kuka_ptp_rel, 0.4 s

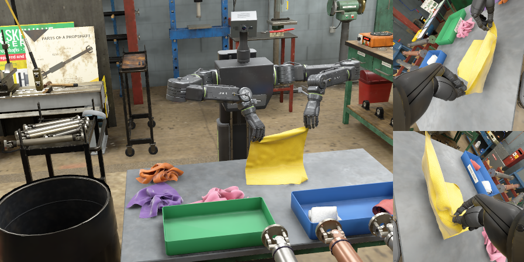R joints 100 32 -103 134 63 -69 74, 372 -12 966, -12 -8 -99, 81 56 -14, 0, tips 16 43 104, 17 54 106, 3 39 105, -11 41 102, -23 42 92. L joints 110 82 -105 140 83 -64 26, 371 226 1004, -11 8 -99, -81 57 14, 0, tips 13 -35 105, 21 -40 105, 3 -41 107, -10 -38 103, -24 -40 92. Torso joints 708. Base. Camera 2143 -459 1735, -92 9 -37, 12 99 -4

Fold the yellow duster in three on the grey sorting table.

R: PTP_REL {A1 -0.22, A2 -0.08, A3 -0.22, A4 0.22, A5 -0.49, A6 -0.03, A7 0.38}
L: PTP_REL {A1 -0.22, A2 -0.01, A3 -0.04, A4 0.32, A5 -0.41, A6 -0.27, A7 0.67}
L: GRIP(0.4)
